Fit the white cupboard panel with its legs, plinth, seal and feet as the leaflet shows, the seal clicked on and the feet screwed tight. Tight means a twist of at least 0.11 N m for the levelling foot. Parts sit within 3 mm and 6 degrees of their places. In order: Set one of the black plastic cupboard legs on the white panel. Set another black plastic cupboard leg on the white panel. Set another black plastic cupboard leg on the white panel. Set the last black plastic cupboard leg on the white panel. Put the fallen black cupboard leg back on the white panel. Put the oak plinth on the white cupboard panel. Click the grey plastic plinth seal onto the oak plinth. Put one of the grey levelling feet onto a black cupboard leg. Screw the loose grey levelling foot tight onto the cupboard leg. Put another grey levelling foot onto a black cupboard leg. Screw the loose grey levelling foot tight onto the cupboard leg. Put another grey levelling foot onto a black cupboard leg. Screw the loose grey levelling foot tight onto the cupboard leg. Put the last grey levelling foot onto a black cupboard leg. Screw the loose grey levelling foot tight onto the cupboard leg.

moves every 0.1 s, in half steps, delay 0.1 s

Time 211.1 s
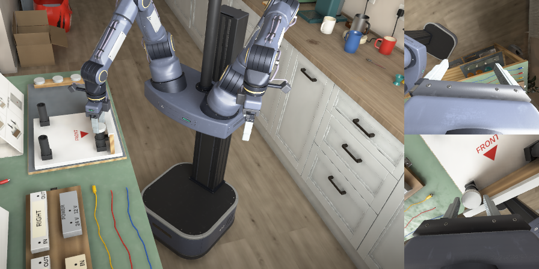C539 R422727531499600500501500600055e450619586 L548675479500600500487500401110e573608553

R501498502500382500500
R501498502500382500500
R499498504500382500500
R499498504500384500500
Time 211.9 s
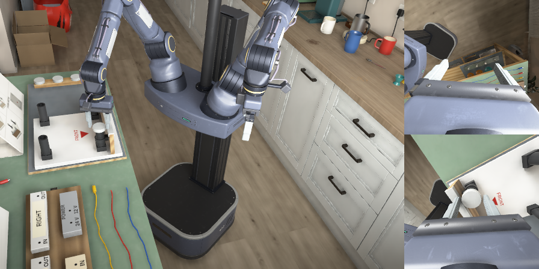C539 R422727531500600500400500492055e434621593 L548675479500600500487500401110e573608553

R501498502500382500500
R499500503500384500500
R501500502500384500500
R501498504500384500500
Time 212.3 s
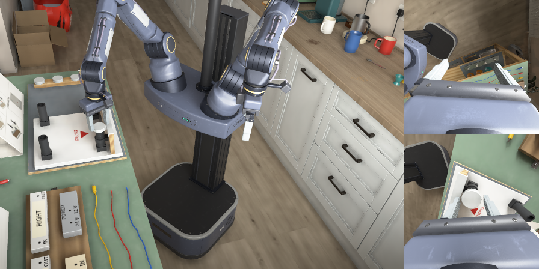C539 R422726531500600500440500420055e427623596 L548675479500600500487500401110e573608553

R501498504500386500500
R499498504500386500500
R499498503500390500500
R501498502500406500500
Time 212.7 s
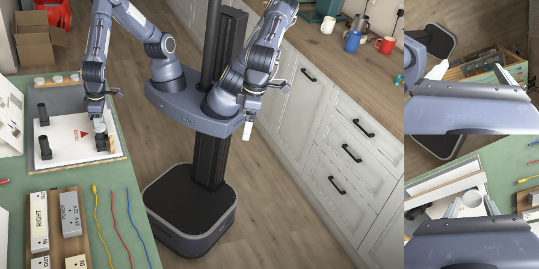C539 R422726531500600501518501402055e422626598 L548675479500600500487500401110e573608553

R501500502500430500500
R501500502499460498500
hold
hold
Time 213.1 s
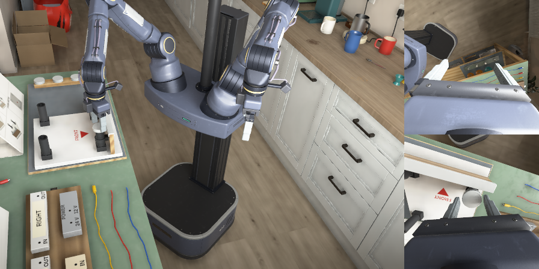C539 R422726531500600501565500424055e418629599 L548675479500600500487500401110e573608553

R501498502500502500494
hold
hold
hold
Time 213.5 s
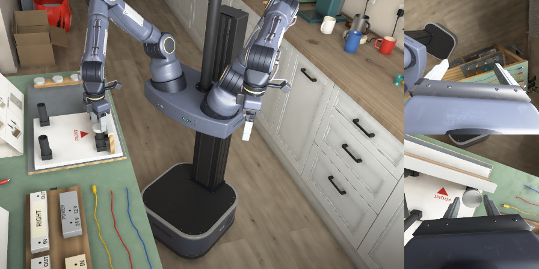C539 R422726531501600501566500425055e418629599 L548675479500600500487500401110e573608553

R501500502500500500494
hold
R501498502500500500494
hold
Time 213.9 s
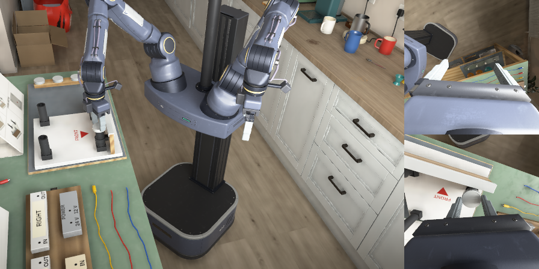C539 R422726531501600501566500425046e418629599 L548675479500600500487500401110e573608553

R501500502498508501494
R501500504498546501500
R501500502500588500500
R501500502500610500500
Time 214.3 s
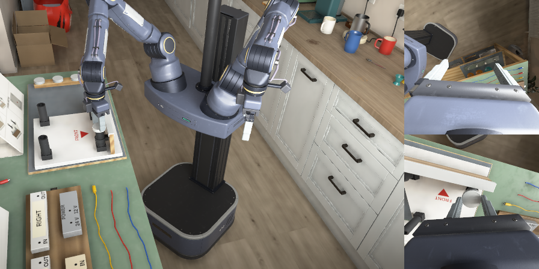C539 R422726531500600500555500417045e419628599 L548675479500600500487500401110e573608553

R501500502500616500500
R501500502500616500500
R501500502500616500500
R501500502500614500500
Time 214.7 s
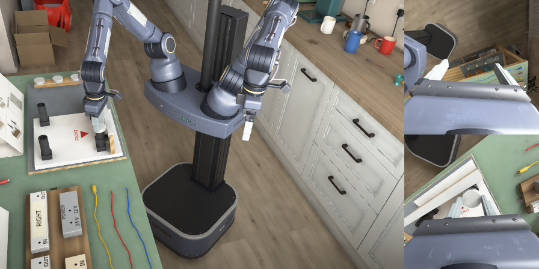C539 R422726531501600500477501403045e424625597 L548675479500600500487500401110e573608553

R501500502501618502500
R501500502501616502500e539486485
R499500503500618500500
R499500503498616501500
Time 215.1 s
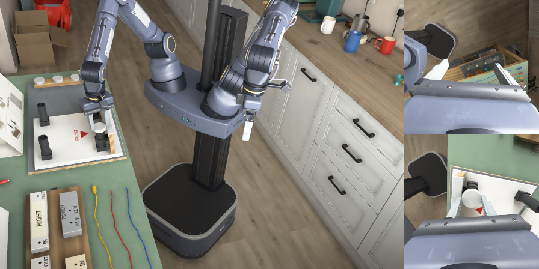C539 R422727531501600500413501451045e431622594 L548675479500600500487500401110e573608553

R499500503501618502500
R499500503501616502500
R499500503501616502500
R499500503501614502500
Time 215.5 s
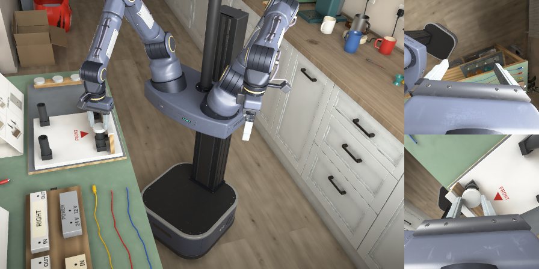C539 R422727531501600500406501533045e438620591 L548675479500600500487500401110e573608553

R499500503501614502500
R499500503501614502500
R499500504500616500500
R499500504500616500500
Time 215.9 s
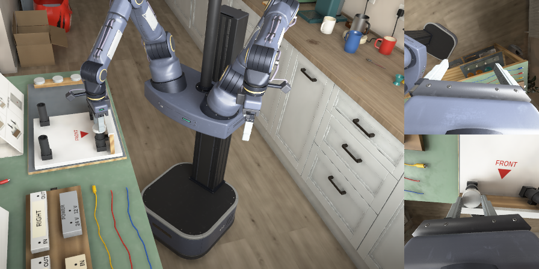C539 R422727531500600499460500592045e445619588 L548675479500600500487500401110e573608553

R499500504500618500500
R501500504502616499500
R501498504502618499500
R501498504502616499500
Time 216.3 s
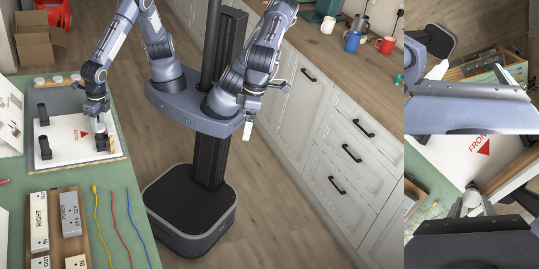C539 R422727531500600499541501591045e453619584 L548675479500600500487500401110e573608553

R501500504500616500500
R501500504500618500500
R501500502500612500500
R501500502500592500500
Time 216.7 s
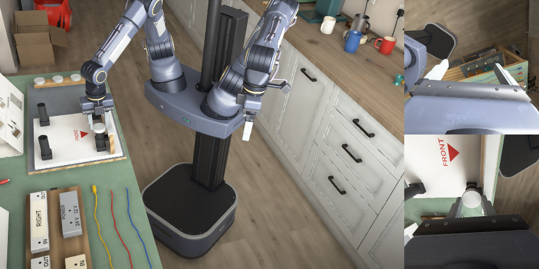C539 R422727531499600500596501530045e463621579 L548675479500600500487500401110e573608553

R501498502500570500500
R499500504500540500500
R499500503
R499500504500504500500
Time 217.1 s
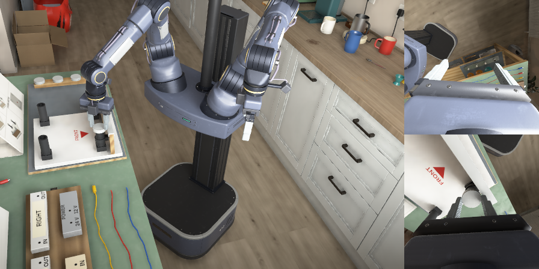C539 R422727531500600501598501480045e468623576 L548675479500600500487500401110e573608553

hold
R499500503500502500517
hold
hold
hold
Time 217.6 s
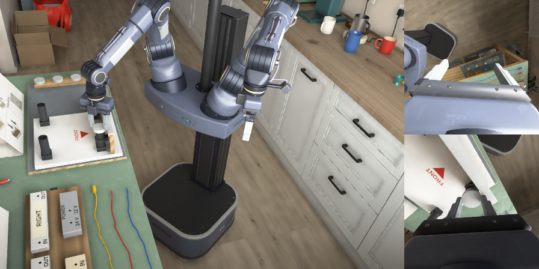C539 R422727531500600501598501479045e468623576 L548675479500600500487500401110e573608553

hold
hold
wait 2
R492472522500482500500
R482450542500462500500
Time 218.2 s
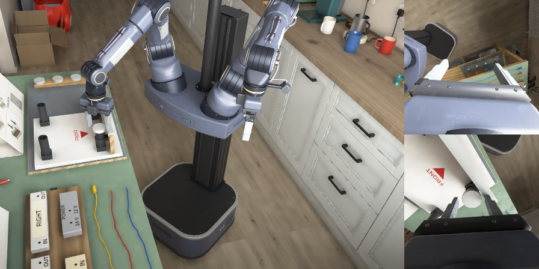C539 R422727531500600501598501478062e468624576 L548675479500600500487500401110e573608553

R470458569499450498500
R461486591499446498500
R454500602500444500500
R455500604500444500500
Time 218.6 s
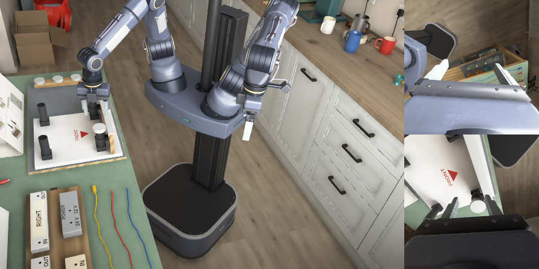C539 R417720544500600500599500510062e462615588 L548675479500600500487500401110e573608553

R455498604500444500500
R455498604500446500500
R455500604500444500500
R456502601501444502500
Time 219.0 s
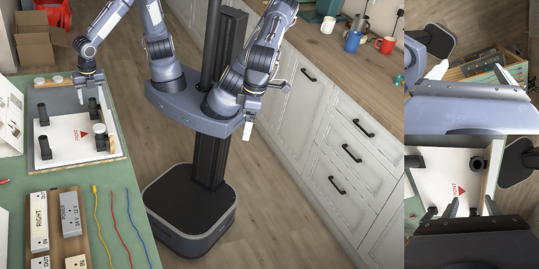C539 R407720565500600500587500549062e452610603 L548675479500600500487500401110e573608553

R456508601501444502500
R457518599502446499500
R456526597502446499500
R457530599500444500500
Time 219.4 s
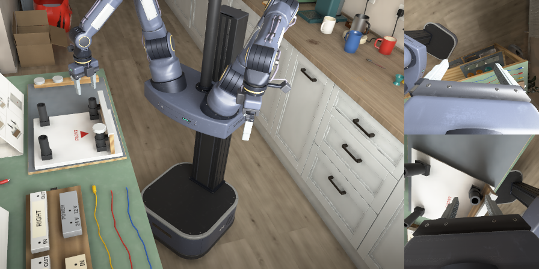C539 R398722585500600500562500579062e443608617 L548675479500600500487500401110e573608553

R458532601500442500500
R457532599501442502500
R458532596501444502500
R457532599500444500500
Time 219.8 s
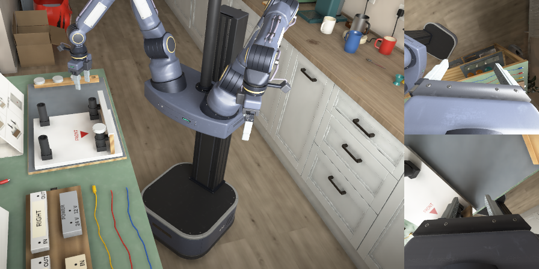C539 R389729605500600500526500597062e435611625 L548675479500600500487500401110e573608553

R457532599500444500500
R457532599501444502500
R459532598501444502500
R457532599500442500500
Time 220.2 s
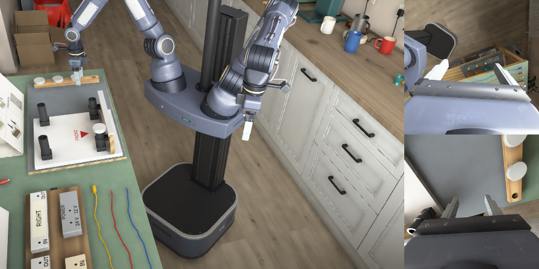C539 R379736625500600499486501599062e426615630 L548675479500600500487500401110e573608553

R458532601502442499500
R460530596503446501500
R465526585501452502500
R472520566500462500500
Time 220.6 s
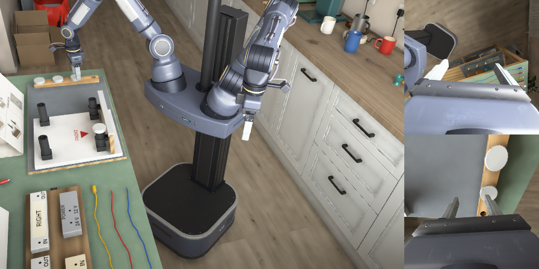C539 R370743645500600500448500585062e417622637 L548675479500600500487500401110e573608553

R486512539500476500500
hold
R501498502
hold
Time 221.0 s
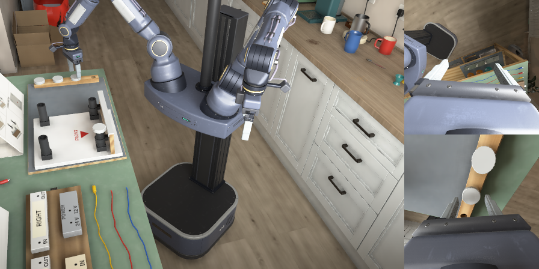C539 R366746654501600500433501574062e413626642 L548675479500600500487500401110e573608553

R501500502
R503512501
R503524501
R503526501
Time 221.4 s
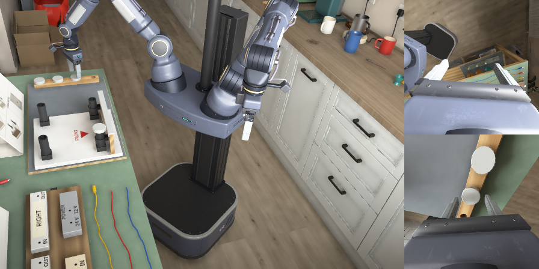C539 R366747654500600500433500574062e412626642 L548675479500600500487500401110e573608553

R503522501
hold
R502504499
hold
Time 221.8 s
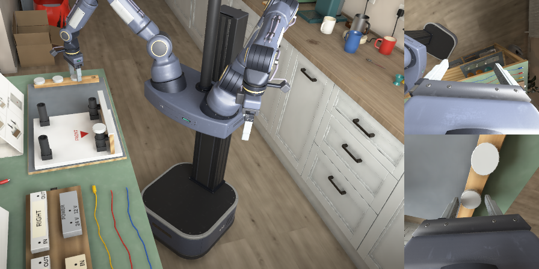C539 R366752655500600500433500574062e410629642 L548675479500600500487500401110e573608553

R500498500500500500473
R501498502
hold
hold
hold
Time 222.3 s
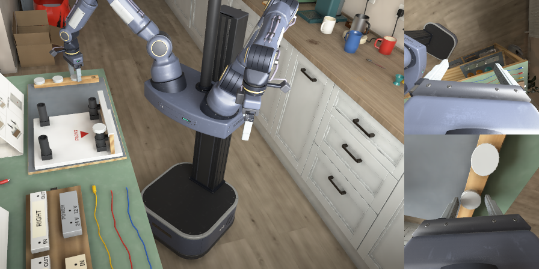C539 R366752654500600500433500574062e410629642 L548675479500600500487500401110e573608553

hold
hold
hold
hold
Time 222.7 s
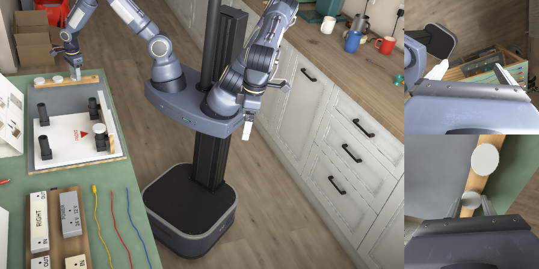C539 R366752654500600500433500574046e410629642 L548675479500600500487500401110e573608553

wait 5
R504498499
hold
hold
hold
R503458501
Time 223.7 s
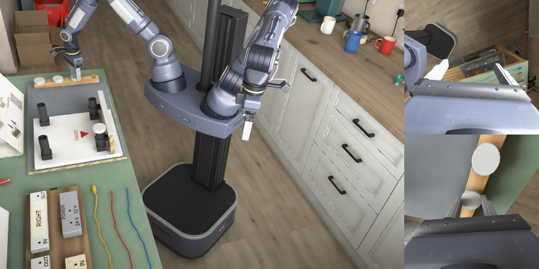C539 R366752654500600500433500574045e410629642 L548675479500600500487500401110e573608553

R504418499500498500500
R508390491501490502500
R515392480500476500500
R524402458499448498500
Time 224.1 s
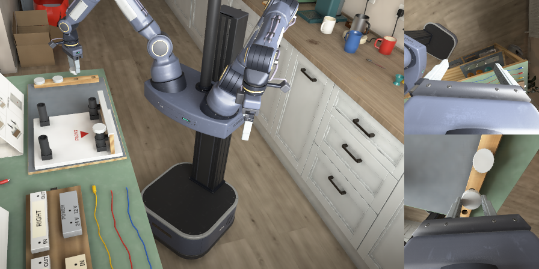C539 R367738653500600500431500572045e418621642 L548675479500600500487500401110e573608553

R533418436499422498500
R543448420500404500500
R547472413500396500500
R548488410500392500500
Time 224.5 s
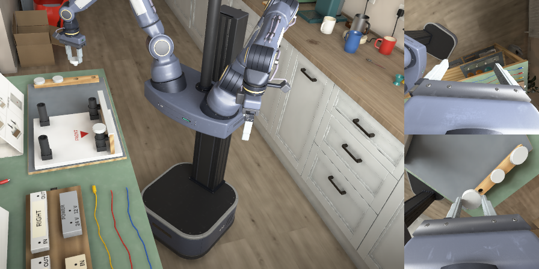C539 R373721641500600500405500530045e433612644 L548675479500600500487500401110e573608553

R548494410499390498500
R548498410499390498500
R549500408500388500500
R549500408500390500500
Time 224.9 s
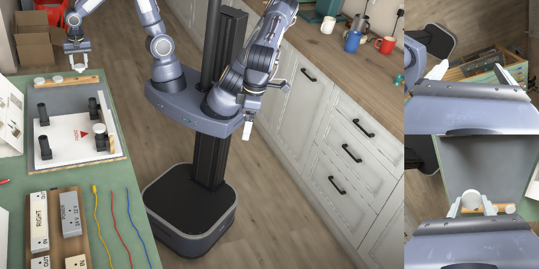C539 R383720622500600501412500453045e438610645 L548675479500600500487500401110e573608553

R548500410500390500500
R548500410499390498500
R548502410497390499500
R548504410498390501500
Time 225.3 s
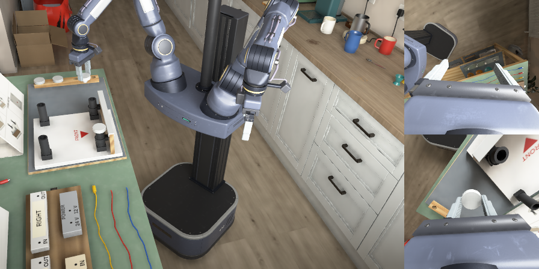C539 R393720603500600501473501404045e437610643 L548675479500600500487500401110e573608553

R548506410498390501500
R544510422500404500500
R534512438500424500500
R520508464499456498500
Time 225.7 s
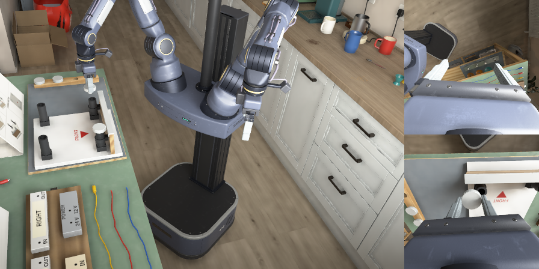C539 R401721587499600500540501408045e432612637 L548675479500600500487500401110e573608553

hold
hold
R501498504
hold
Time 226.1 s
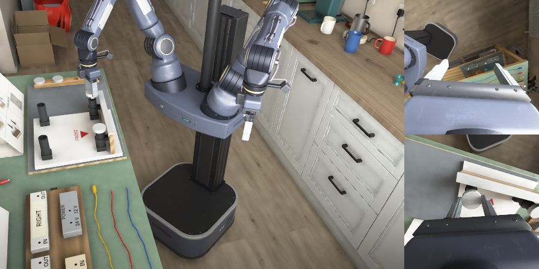C539 R405722580500600500563500422045e430613634 L548675479500600500487500401110e573608553

hold
R501506502
R501512502
R501512502
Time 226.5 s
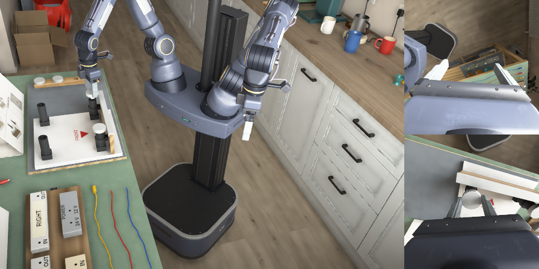C539 R405723580500600500563500422045e430613634 L548675479500600500487500401110e573608553

R501510502
R501506502
R501504502500506500500
R501502502500546500500
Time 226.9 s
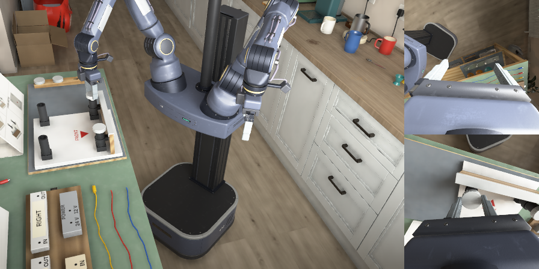C539 R405725580500600500562500422045e428614633 L548675479500600500487500401110e573608553

R501502502498590501500
R501502502500612500500
R503502501500618500500
R503502501500616500500
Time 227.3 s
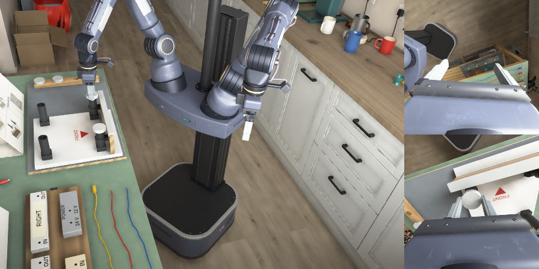C539 R405725580500600500505500400045e429613632 L548675479500600500487500401110e573608553

R503502501500616500500
R503502501500618500500
R503502501500618500500
R503502503500618500500
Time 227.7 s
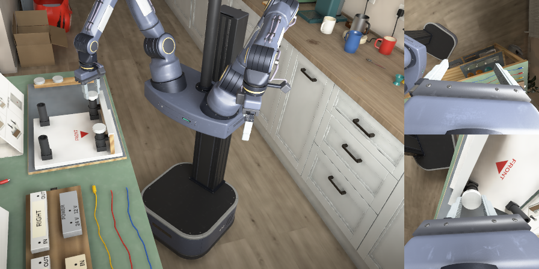C539 R405726580500600500430500429045e431612630 L548675479500600500487500401110e573608553

R503502501500616500500
R503502501500618500500e513492481
R503502501500620500500
R503502501500620500500
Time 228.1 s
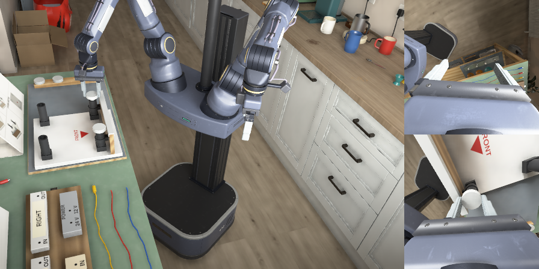C539 R405726580500600501400500504045e433611627 L548675479500600500487500401110e573608553

R503502501498620501500
R503502501497618499500
R503502501497618499500
R503502501499614498500
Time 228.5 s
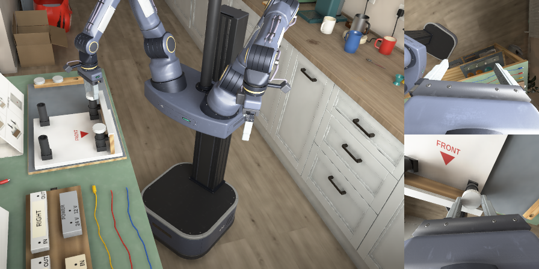C539 R405726580500600500430500571045e436610624 L548675479500600500487500401110e573608553

R503502501500616500500
R503502501500618500500
R503502501498618501500
R501502502498616501500
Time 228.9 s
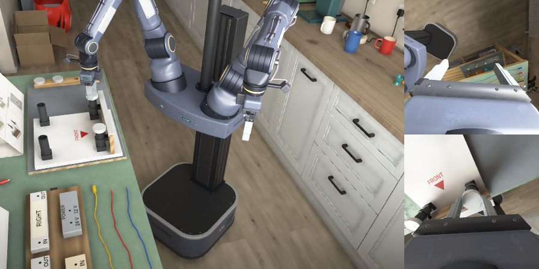C539 R405726580500600500505500600045e439609621 L548675479500600500487500401110e573608553

R501502502500618500500
R501502502499618498500
R503502501498618501500
R503502501498616501500
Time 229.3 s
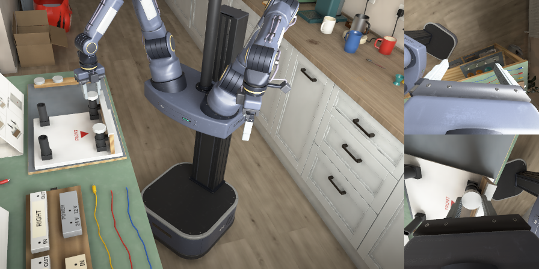C539 R405726580500600500583500555045e443609616 L548675479500600500487500401110e573608553

R503502501500618500500
R501502502500618500500e534504451
R501500502500608500500
R501500502500570500500
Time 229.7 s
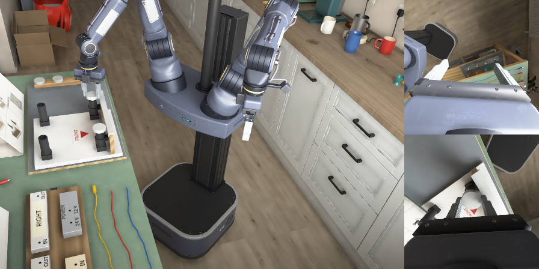C539 R405726580500600500599500485045e448609608 L548675479500600500487500401110e573608553

R501500502500530500500
hold
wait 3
R503500501500500500510
hold
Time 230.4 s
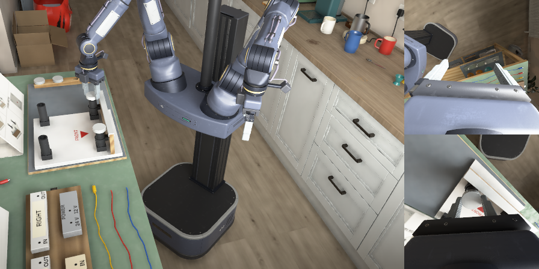C539 R405726580499600500590501456045e451609604 L548675479500600500487500401110e573608553

hold
hold
hold
hold
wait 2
